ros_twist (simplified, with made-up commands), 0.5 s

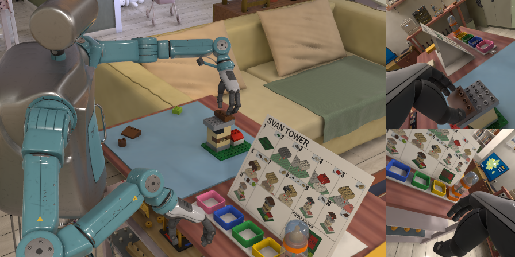R 385 -321 948, 0 0 -100, 100 0 0, 57, tips 15 10 124, 21 83 125, 4 83 125. L 563 338 971, -17 -9 -98, -49 87 0, 41, tips 15 -19 125, 21 -74 126, 4 -75 125. Base. Camera 308 -1316 1852, 7 86 -50, 100 -8 1

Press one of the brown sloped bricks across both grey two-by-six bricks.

right_twist: {linear: {x: 0.000, y: 0.000, z: 0.000}, angular: {x: 0.00, y: 0.00, z: 0.00}}
right_gripper: {position: 0.057}
right_thumb: {thumb_x: 0.000, thumb_y: 0.000, thumb_z: 0.000}
right_index: {index_x: 0.000, index_y: 0.000, index_z: 0.000}
right_middle: {middle_x: 0.000, middle_y: 0.000, middle_z: 0.000}
left_twist: {linear: {x: 0.004, y: 0.001, z: -0.007}, angular: {x: -0.14, y: 0.24, z: -0.01}}
left_gripper: {position: 0.037}
left_thumb: {thumb_x: 0.000, thumb_y: -0.002, thumb_z: -0.001}
left_index: {index_x: 0.000, index_y: 0.003, index_z: -0.001}
left_middle: {middle_x: 0.000, middle_y: 0.004, middle_z: 0.000}
cmd_vel: {linear: {x: 0.000, y: 0.000}, angular: {z: 0.000}}
